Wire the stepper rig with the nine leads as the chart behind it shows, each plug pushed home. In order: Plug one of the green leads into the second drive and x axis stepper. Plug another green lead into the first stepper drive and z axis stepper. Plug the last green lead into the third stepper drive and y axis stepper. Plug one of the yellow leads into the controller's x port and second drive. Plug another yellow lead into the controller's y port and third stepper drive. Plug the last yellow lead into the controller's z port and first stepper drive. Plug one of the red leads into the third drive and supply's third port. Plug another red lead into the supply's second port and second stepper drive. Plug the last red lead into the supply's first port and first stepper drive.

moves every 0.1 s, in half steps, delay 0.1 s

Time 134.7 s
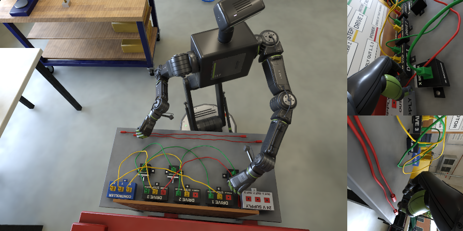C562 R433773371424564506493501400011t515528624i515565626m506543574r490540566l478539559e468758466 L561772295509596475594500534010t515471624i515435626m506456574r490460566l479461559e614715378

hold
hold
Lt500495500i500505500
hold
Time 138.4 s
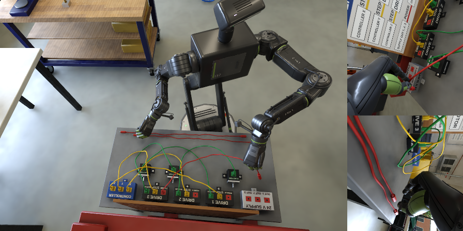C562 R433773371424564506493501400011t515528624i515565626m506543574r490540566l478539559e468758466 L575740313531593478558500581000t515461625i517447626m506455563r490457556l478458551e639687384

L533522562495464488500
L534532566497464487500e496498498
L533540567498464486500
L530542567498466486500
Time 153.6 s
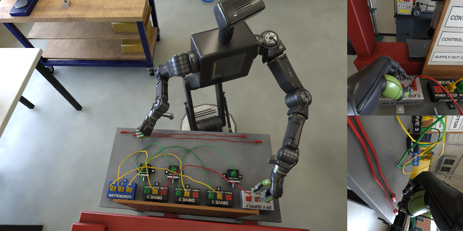C562 R433773371424564506493501400011t515528624i515565626m506543574r490540566l478539559e468758466 L581755285438576481482510598012t516472625i515434626m506456570r490460562l478460558e637723387

L538428552503502476500i500501500
L527454561503504470500m500500502r500500502l501500501
L516480569505504466500m500500502
L507500568505504463500
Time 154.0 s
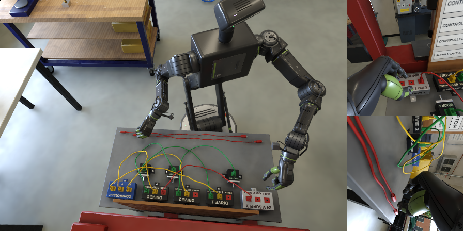C562 R433773371424564506493501400011t515528624i515565626m506543574r490540566l478539559e468758466 L588743294450585482485511598011t516472625i515434626m506456572r490460565l478461559e649715392

L504508568505504463500m500501501e523472511
L501514568505504463500m500501501
L503514567505504463500
L502516565505504463500
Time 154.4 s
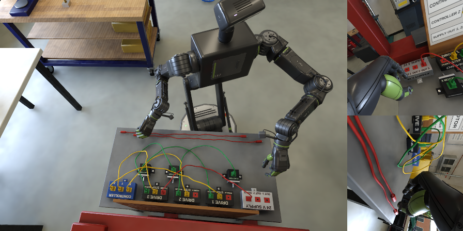C562 R433773371424564506493501400011t515528624i515565626m506543574r490540566l478539559e468758466 L590745309474596486490512599011t516472625i515435626m506457574r490460566l479461559e655709395

L502514565505504463500
L500514567507504462500
L502514565505504463500
L502516565505504463500e491482490
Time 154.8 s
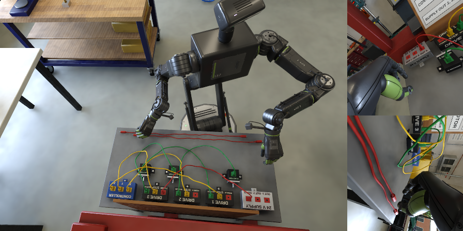C562 R433773371424564506493501400011t515528624i515565626m506543574r490540566l478539559e468758466 L592749325504599490496510599011t516472625i515435626m506457574r490460566l479461559e655706395

L502516565504504462500
L502516565504504462500
L500518567505504463500
L502516565507502462500
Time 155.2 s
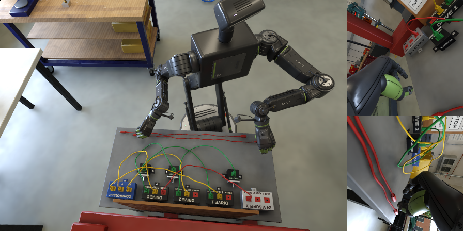C562 R433773371424564506493500400011t515528624i515565626m506543574r490540566l478539559e468758466 L593753339531595491501509600011t516472625i515435626m506457574r490460566l479461559e653704392

L502518565507502462500e468494475
L502524562505504463500e461490473
L501534558505504463500e448484468
L500550545505502463500e433484463
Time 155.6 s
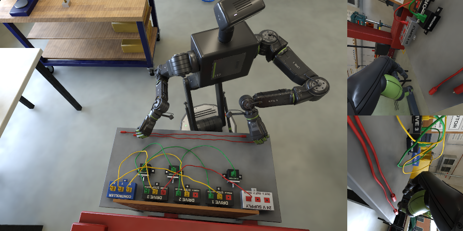C562 R433773371424564506493501400011t515528624i515565626m506543574r490540566l478539559e468758466 L595758352555583493505504600011t516472625i515435626m506457574r490460566l479461559e646703387

L501564531505502463500e427502466
L500568516505502469500e436528476
L498558507501502477500e450536486
L500536503501502489500
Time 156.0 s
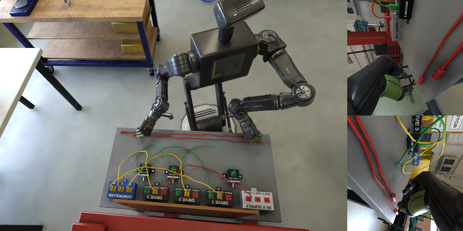C562 R433773371424564506493501400011t515528624i515565626m506543574r490540566l478539559e468758466 L595770358574567495507500600011t516472625i515435626m506457574r490460566l479461559e632703381

hold
L501500501500500500500
hold
L501500501
R497504503500494500500 L509504498500494500500
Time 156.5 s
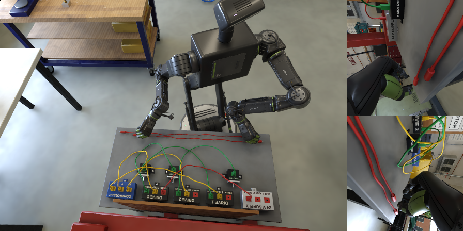C562 R433773371424564506493500400011t515528624i515565626m506543574r490540566l478539559e468758466 L595773358576564494508499600011t516472625i515435626m506457574r490460566l479461559e628707380

R493510504500488500500 L514510495500490500500
R490514504500484500500 L516516494500488500500
R490516504500484500500 L516520494500488500500
R493518504500488500500 L511520498500490500500
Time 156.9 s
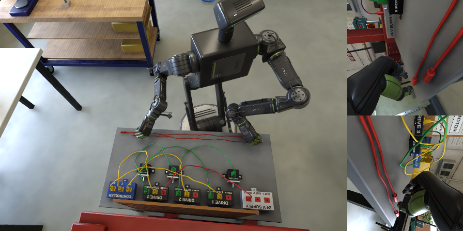C562 R432776371423564500500501400011t515528624i515565626m506543574r490540566l478539559e466754470 L597776357577564499501499600011t516472625i515435626m506457574r490460566l479461559e628708380

R497518503500494500500 L506518500
R500512503 L503520500
R501504501 L503522500
R503500497 L500514500
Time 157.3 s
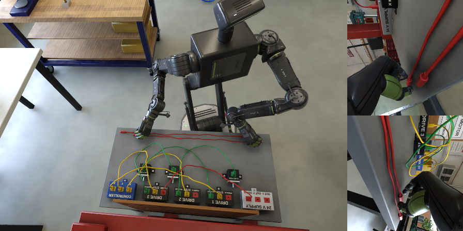C562 R430780371423564496506501400011t515528624i515565626m506543574r490540566l478539559e465751473 L599780357577564503497499600011t516472625i515435626m506457574r490460566l479461559e628712381

R503498495
R502498493 Li500499500
R501502492
R501508492 Lt502500499
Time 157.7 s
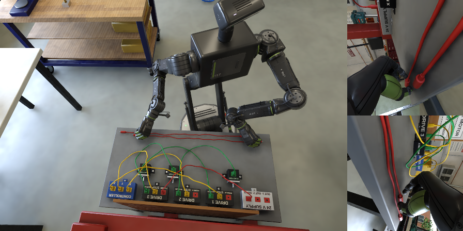C562 R431780371423564496506501400011t515528624i515565626m506543574r490540566l478539559e465752472 L599781357577564502497500600010t514472625i515435625m506457574r490460566l479461559e628713381

R502514493
hold
Lt502500500
Rt503502500 Lt502499500i501500500
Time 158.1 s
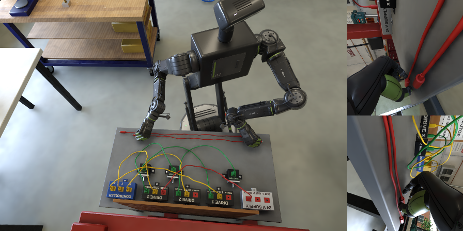C562 R431781369423564496506501400013t512527624i515565626m506543574r490540566l478539559e466753471 L599781357577564502497501600011t514472624i515435625m506457574r490460566l479461559e627713381

Rt504502500 Lt502491498i502509498m500500498r500499498l500500499
Rt504506500i501496500 Lt502484496i503516495m500500497r500500497l500500497
R500500500t503508498i501492498m500500499 Lt503481494i504521493m500500497r500500497
R500494500t504518495i503482494m500500497r500501498l501501498 Lt502489497i503516495m500500497r500500497l501499497
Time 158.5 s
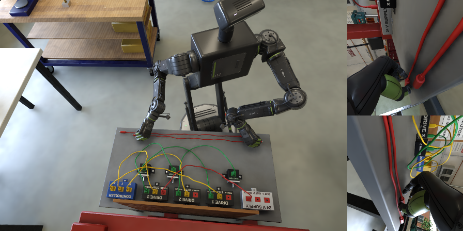C562 R431781369423564496506501400013t512527624i515565626m506543574r490540566l478539559e466753471 L599781356577564502497501600006t515467623i515436625m506457573r490460565l479461559e627713381

R499496499t505527490i505475489r500500497l501501497 Lt500498500i501508498m500500497r500500497
R500498497t504522492i504481492m500500497r500500497 Lt500507502i500499500m500500497r500500497l501499498
R501500499t503516495i503486495m500500497r500500497l501500498 Lt500508502i500498501m500500497r500499498l500500498
R501504499m500500497r500500497l501500498 Lt500506501m500500499r500499500l499500500
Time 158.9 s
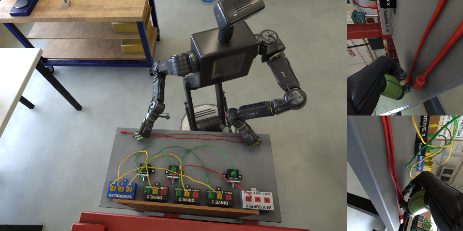C562 R430781369423564496506501400000t514535623i518556624m506544571r490540563l479540557e465753470 L599781356577564502497501600002t515465623i515438625m507457569r490460561l479460555e627713381

R503512500t504516495i498485494m500500497l500500498 Lm500500502r500500502l500501502
R500510500t504514495i499488495m500500497r500500497l500500498 Lm500500504r500500503l500501503
R500508500501500499500t505511497i500492497m500500497l500500498 Li500499500
Rt505507498i500496498m500500497r500501497l500501498 Lr500500502l500500502
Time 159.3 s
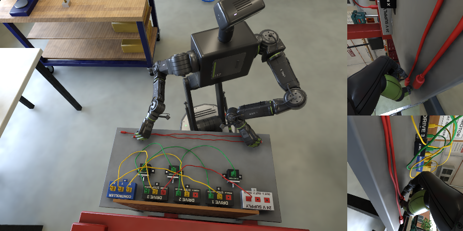C562 R430781369423564496506500400000t511534623i517555624m506544567r490540560l479540554e465754470 L598781357577564502497501600008t514470624i515437625m507457570r490460562l479461556e627713381

Rt505505499i500498499m500500497l500501498 Lm499500501
Rt505503499i499500500m500501498r500501499
Rt504504499i500499500m500501500r500502500l500501500 Lm500500501
R500500500t505509498i501495499l500501500
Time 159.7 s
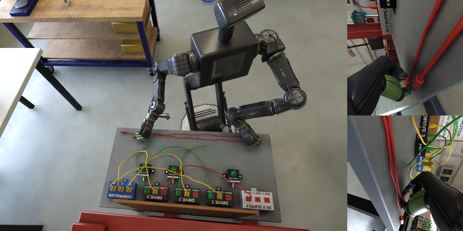C562 R430781369423564496506500400002t511533623i516556624m506544564r490541557l478541552e465753470 L598781357577564502497501600008t514470624i515437625m506457572r490460564l478461558e627713381

R500494497t504513497i501491497r499502499
R501492492t504514496i502489496m500500499l500500499
R502492487t503511497i502489496
R504496486t501507498i501493498
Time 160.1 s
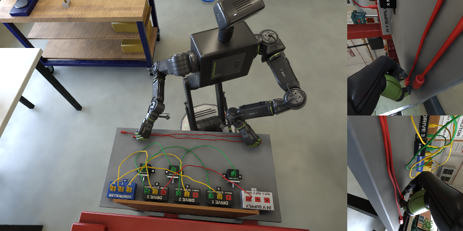C562 R430781368424565496506501400001t513535623i516557624m506545564r490543557l478542552e464753469 L598781357577564502497501600008t514470624i515437625m507457572r490460564l478461558e627713381

R504500486t501504499i501495499r500500499
R502502490t500503499i500497499r501500500
R502502496t500501500i500498499m500500502r500499501l501500501
Rt501501500i500499500m500500503r500499503l501499502
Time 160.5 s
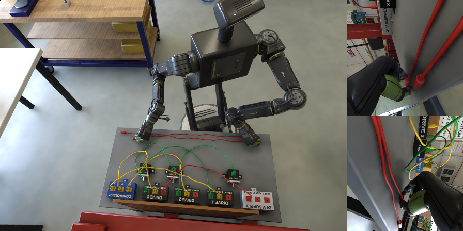C562 R430781366424565496506501400002t513534623i516557625m506545563r490543556l478541551e464755467 L598781356577564502497501600008t514470624i515437625m507457572r490460564l478461558e627713381

Rt502501500m500499504r500499503l501499503
Rt502501500i500500501m500499504r500499503l501499503
Rt502500500m500500504r500499503l500499503
Rt501500500m500500502
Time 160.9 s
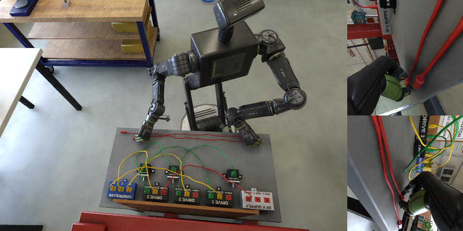C562 R430781366424564496506501400003t512533624i516558625m507544567r490541560l479540554e464755467 L598781356577564502497501600008t514470624i515437625m507457572r490460564l478461558e627713381

Rm500500499r500500499l500500499
Rt499500500i500501499m500500498
Rt500497500i500503499m500500498
Rt500496500i500504500
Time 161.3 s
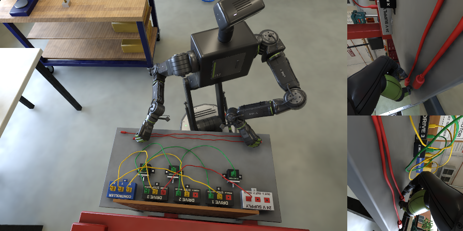C562 R430781366424564496506501400004t513532624i516558626m507544568r490541561l478540555e464755467 L598781356577564502497501600008t514470624i515437625m507457572r490460564l478461558e627713381

Rt500497500i499505500
Rt501499500m500500502r500500502l500500502
hold
Rt502500500i500502500m500501503l501499502
